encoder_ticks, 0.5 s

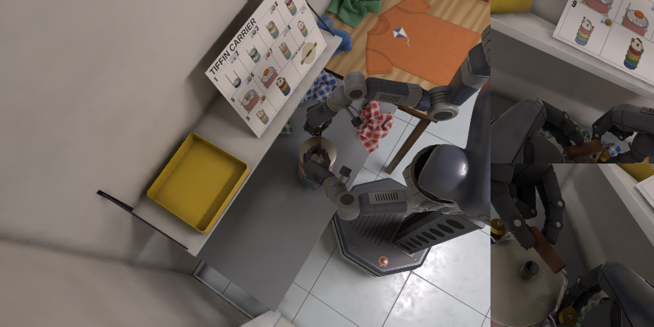R joints -33 14 5 91 13 -71 -22, 436 53 256, 0 0 -100, 64 77 0, 15, tips 15 30 124, 24 60 125, 6 61 125, -10 40 63, -21 39 57. L joints 46 -28 -10 110 65 -64 -16, 384 139 302, 30 -83 -47, -94 -34 0, 10, tips 16 -35 124, 25 -60 125, 5 -59 125, -10 -43 56, -22 -42 51. Torso joints 842. Base. Camera 207 579 1484, 29 -21 -93, -82 -55 -13
1667,2207,2103,3086,2190,1244,1796,15,15,30,124,24,60,125,6,61,125,-10,40,63,-21,39,57,2566,1734,1931,3296,2782,1317,1871,10,16,-35,124,25,-60,125,5,-59,125,-10,-43,56,-22,-42,51,842,0,0,2048

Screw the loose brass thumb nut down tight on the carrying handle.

1585,2187,2084,3109,1951,1258,2195,1,18,52,116,22,50,122,6,49,120,-10,40,58,-21,39,53,2566,1734,1932,3297,2782,1316,1872,0,17,-52,118,22,-53,123,5,-47,119,-10,-43,55,-21,-41,52,842,0,0,2048
